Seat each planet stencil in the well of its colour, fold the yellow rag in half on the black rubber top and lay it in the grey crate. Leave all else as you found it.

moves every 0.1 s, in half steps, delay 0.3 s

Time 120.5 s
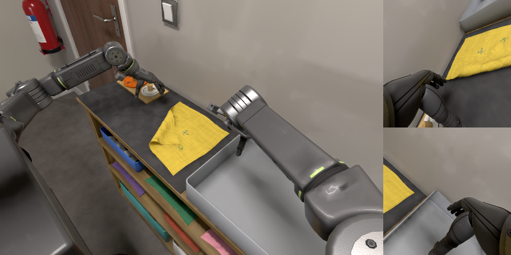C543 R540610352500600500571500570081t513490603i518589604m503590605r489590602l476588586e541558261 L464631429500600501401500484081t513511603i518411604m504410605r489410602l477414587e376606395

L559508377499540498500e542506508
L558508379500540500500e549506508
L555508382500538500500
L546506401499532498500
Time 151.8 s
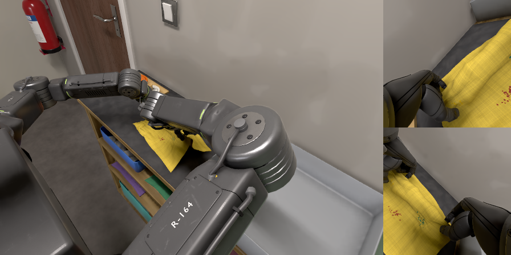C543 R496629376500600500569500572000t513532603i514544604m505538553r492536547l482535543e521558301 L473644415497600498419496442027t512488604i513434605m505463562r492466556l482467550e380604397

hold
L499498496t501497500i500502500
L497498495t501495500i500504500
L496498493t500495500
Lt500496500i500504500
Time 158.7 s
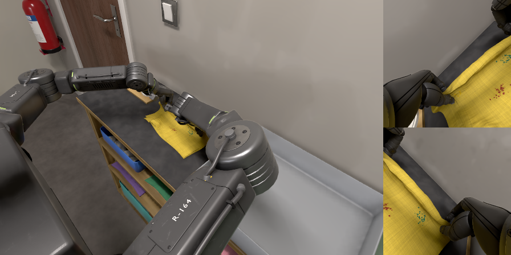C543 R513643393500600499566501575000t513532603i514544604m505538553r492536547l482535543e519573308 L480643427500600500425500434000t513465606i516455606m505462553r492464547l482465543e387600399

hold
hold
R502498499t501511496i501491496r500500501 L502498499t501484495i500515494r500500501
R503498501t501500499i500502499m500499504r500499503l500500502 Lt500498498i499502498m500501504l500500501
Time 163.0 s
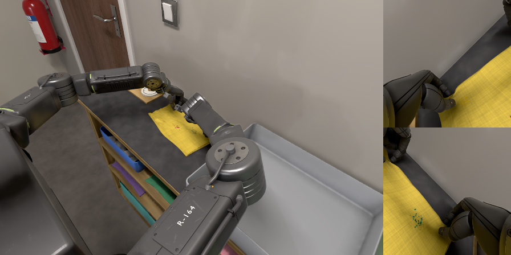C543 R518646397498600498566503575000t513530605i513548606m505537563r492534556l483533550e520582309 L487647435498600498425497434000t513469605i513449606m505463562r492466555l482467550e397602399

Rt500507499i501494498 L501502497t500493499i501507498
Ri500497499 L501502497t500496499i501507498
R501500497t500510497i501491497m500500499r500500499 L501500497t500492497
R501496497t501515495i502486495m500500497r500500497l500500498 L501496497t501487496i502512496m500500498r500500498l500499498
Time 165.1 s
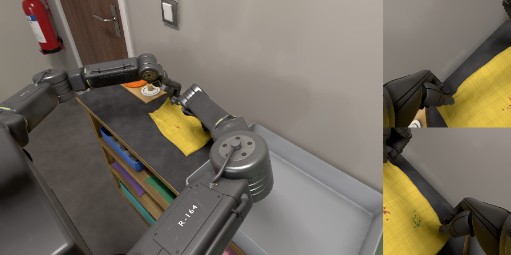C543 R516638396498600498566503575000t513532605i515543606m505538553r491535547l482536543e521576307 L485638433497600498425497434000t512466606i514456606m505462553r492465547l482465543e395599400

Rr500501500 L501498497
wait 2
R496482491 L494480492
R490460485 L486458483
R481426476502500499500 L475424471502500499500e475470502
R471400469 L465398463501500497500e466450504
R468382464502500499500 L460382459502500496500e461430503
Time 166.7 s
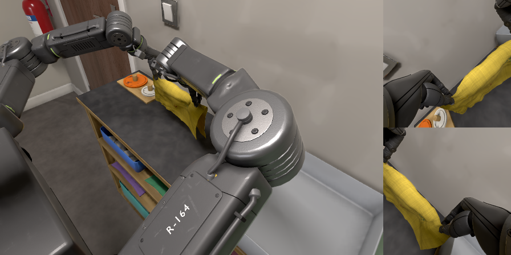C543 R506597382500600500566500575000t513532605i515543606m505538552r492536547l482536543e519545293 L473597417500600501424501434000t512466606i514456606m505462553r492464547l482465543e381572399

R582488389e546484386 L577486389498512501500e565414478
R584496389e551504386 L581494392498512501500e575422475
R584500389498502501500e551516386 L581498392500512500500e584438474
R584500389e545522385 L583498391500512500500e592454476
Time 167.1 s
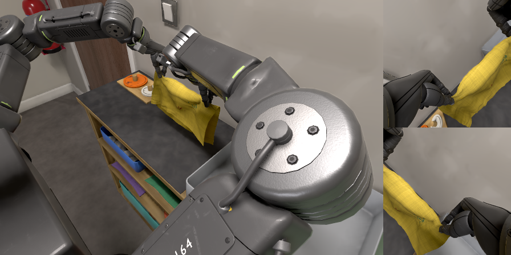C543 R516589365500600501567499574000t513532605i515543606m505538552r492536547l482536543e525537275 L482589399500600500421500439000t512466606i514456606m505462553r492464547l482465543e389558396

R584500389500504500500 L583498391499512498500e599466474
R584500389 L586498391499512498500e601472470
R584500389 L584500392499512498500e602478465
R583500391497502499500 L583500391500512500500e603480456
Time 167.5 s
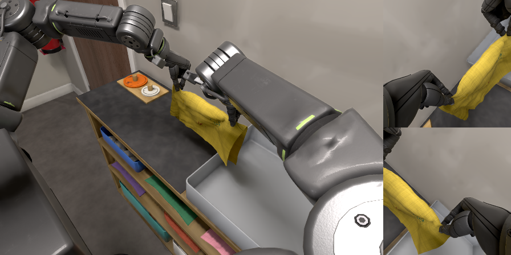C543 R531589346500600501568499573000t513532605i515543606m505538552r492536547l482536543e533540255 L497589380499600500417500445000t512466606i514456606m505462553r492464547l482465543e404548391

R583500391 L583500391500512500500e602484450
R581500392497504499500 L581500392499512498500e601490446
R579504393 L579502393499512498500e596496442
R571518398 L571518398501512497500e590504444
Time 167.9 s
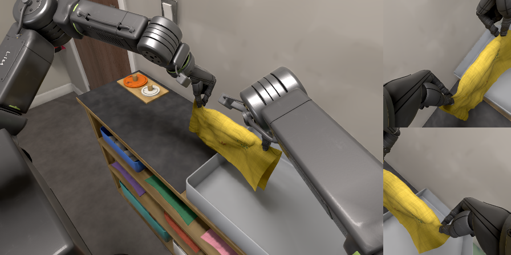C543 R546589327500600501569499572000t513532605i515543606m505538552r492536547l482536543e536548234 L511589362499600500413499451000t511466606i514456606m505462553r492464547l482465543e422544384

R558538405498502501500 L560540406501510497500e582512447
R540564420 L541564419
R524582433 L524582433
R512592446 L513592448
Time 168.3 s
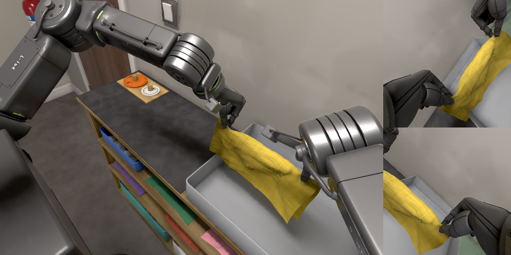C543 R559592309500600500570500571000t513532605i515543606m505538552r492536547l482536543e536560218 L525592343499600501410500457000t511466606i514456606m505462553r492464547l482465543e438543374

R511594459 L511596459
R521594481 L519594482
R532588505 L532588507
R542578530e520506530 L543580531
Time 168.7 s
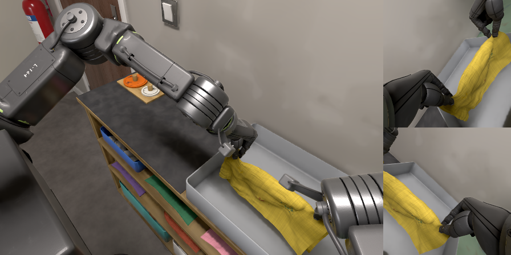C543 R563607299499600500571500571000t513532605i515543606m505538552r492536547l482536543e534573208 L529607333500600500409500458000t511466606i514456606m505462553r492464547l482465543e447549369

R548570545e529500550 L548572545
R550564553 L549566551e524568508
R550564556 L550562556e524582510
R550562556 L550562556e522598511
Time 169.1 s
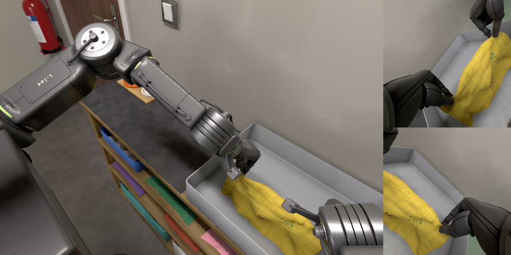C543 R570622302499600499571501571000t513532605i515543606m505538552r492536547l482536543e537575212 L536622336500600500409500458000t511466606i514456606m505462553r492464547l482465543e453558369

R550562556 L551564557e521604505
R552562554 L551564557e518604498
R550560556 L548564557502500499500e521600488
R543552548 L541554550e515588483
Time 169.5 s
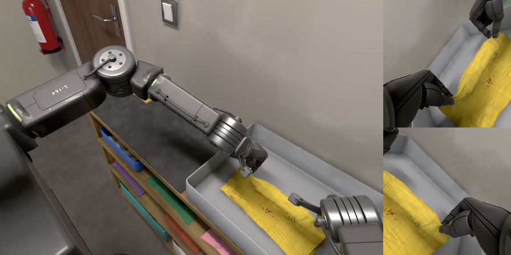C543 R579633311499600499571501571000t513532605i515543606m505538552r492536547l482536543e542574223 L545633345500600500409500458000t511466606i514456606m505462553r492464547l482465543e457573370

R534540540 L531544539e517570479
R520524525 L517526525e507544486
L506512513
hold
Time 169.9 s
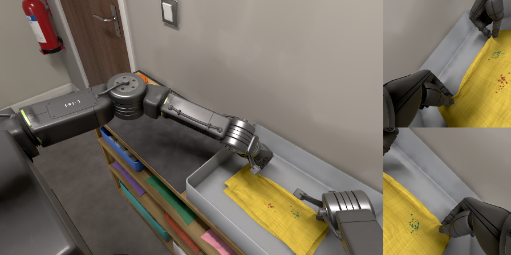C543 R587643319499600499571501571000t513532605i515543606m505538552r492536547l482536543e546576235 L553643353499600500409499458000t511466606i514456606m505462553r492464547l482465543e460588368

hold
R497498499502500499500
hold
hold
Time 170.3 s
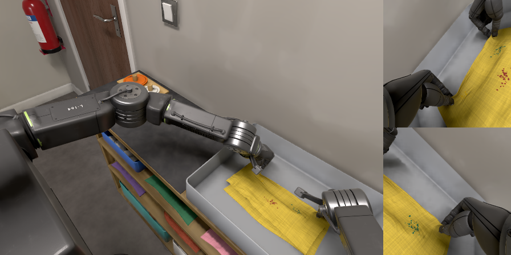C543 R589645320499600500571501571000t513532605i515543606m505538552r492536547l482536543e546576238 L554645355500600500409500458000t511466606i514456606m505462553r492464547l482465543e460591367

hold
hold
R497496502 L497498502
R495496503 L495498503
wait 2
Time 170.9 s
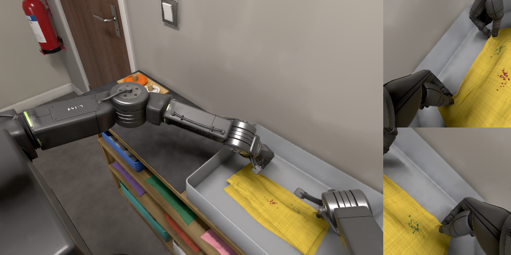C543 R589645321500600500571500571000t513532605i515543606m505538552r492536547l482536543e546576237 L554645355500600500409500458000t511466606i514456606m505462553r492464547l482465543e460591367

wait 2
R498498501t501514495i502488495m500500501 L499498503t503486495i502512495m500500501r500500501l500500501
R502498503t500499499i499504500m500499504r500500502l500500502 L502498506t502502499i500497500m500501504e503514493
R504498507t499482500i497521501m500499508r500497505l501497504 L504496507t502518500i499480501m500502507r500501505l500501504e502516492
R506496508t499476499i495527500r500498507l501498506 L506496508t502522499i499474500m500500505r500502507l501502506e503518491
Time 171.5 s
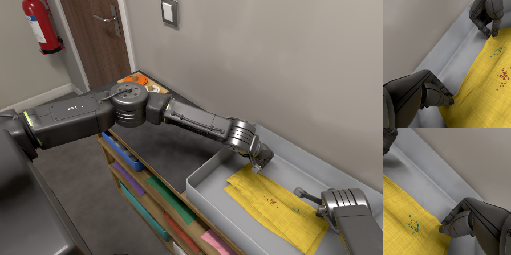C543 R588645321500600500571500571000t513532605i515543606m505538552r492536547l482536543e546576238 L554645355500600500409500458000t511466606i514456606m505462553r492464547l482465543e460591367

R507492510t499478499i497524499m500500505l501498505 L506494508t501523499m500500503e509508489
R508486512i499512499m500500503r500500504 L507488510i500488499m500500502l500501503
R507474510t500496499 L506476508500500500500t500506499m500500503r500500502
R503460505t500499500l500500501 L502460506m500500503l500500501
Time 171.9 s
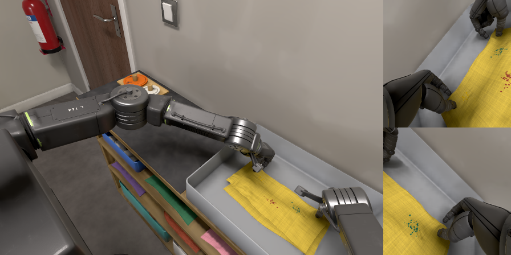C543 R590645322500600500571500571023t513515605i513564607m505537560r492534553l482533548e546576239 L555644357500600500409500458020t513483606i513437606m505463559r492466553l482467547e460593366

R497434499 L497434499i499500500
R490412492i500499500 L490410492
R475398478 L475398478
R461398464 L461398464e483434521
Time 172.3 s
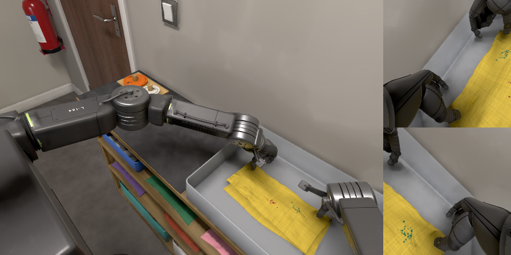C543 R591640324500600500571500571034t512508604i513571606m505537562r492534555l482533550e546574240 L557640358500600500409500458033t513492604i513430606m505463562r492466555l482467550e461590366

R449404453 L450404452e480422521
R441410446 L441410446e475406517
R439414442 L439416442e475406510
R442420443 L440420444e473400499
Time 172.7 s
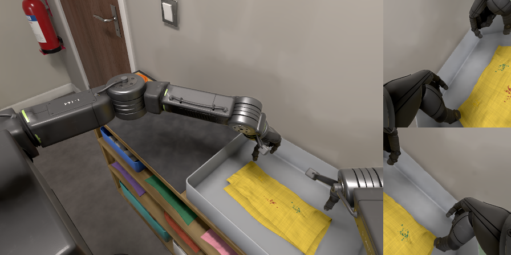C543 R587624320500600501571500571033t512508604i513570606m505537562r492534555l482533550e544570231 L553623354500600500409500458033t513492604i512430606m505463562r492466555l482467550e458580370

R451436453 L450436454e476412492
R465452466 L463454467e483438490
R479474483 L478474481
hold
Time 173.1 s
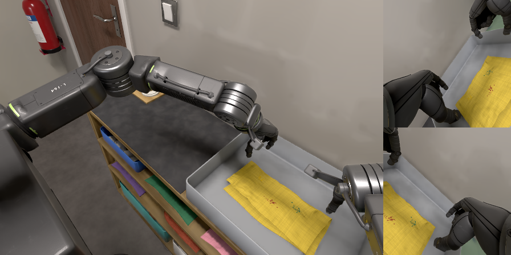C543 R578609310500600501571499571033t512508604i513570606m505537562r492534555l482533550e539569219 L543609344500600501409501458033t513492604i512430606m505463562r492466555l482467550e453563371

R494496499
hold
hold
R497498499
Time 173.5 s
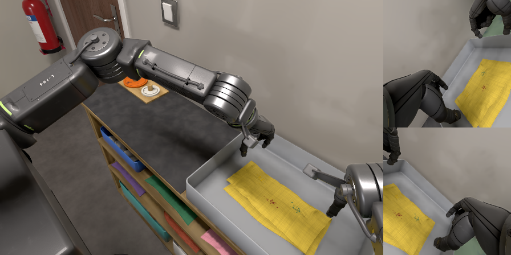C543 R574605307500600500571500571033t512508604i513570606m505537562r492534555l482533550e539569217 L540605341500600500409500458033t513492604i512430606m505463562r492466555l482467550e452559370

hold
hold
hold
hold
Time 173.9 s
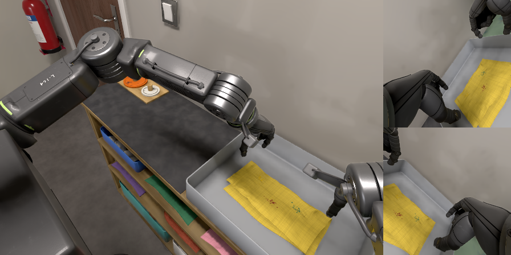C543 R574605307500600500571500571033t512508604i513570606m505537562r492534555l482533550e539569217 L540605341500600500409500458033t513492604i512430606m505463562r492466555l482467550e452559370

hold
hold
hold
hold
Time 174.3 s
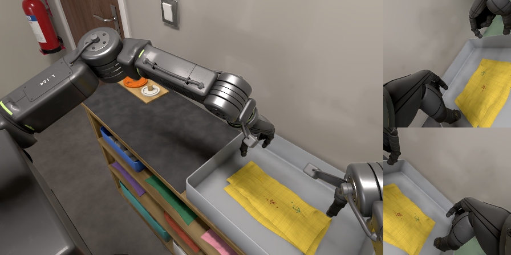C543 R574605307500600500571500571033t512508604i513570606m505537562r492534555l482533550e539569217 L540605341500600500409500458033t513492604i512430606m505463562r492466555l482467550e452559370

hold
hold
hold
hold
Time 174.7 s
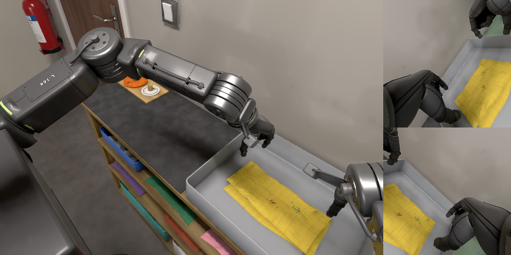C543 R574605307500600500571500571033t512508604i513570606m505537562r492534555l482533550e539569217 L540605341500600500409500458033t513492604i512430606m505463562r492466555l482467550e452559370

done
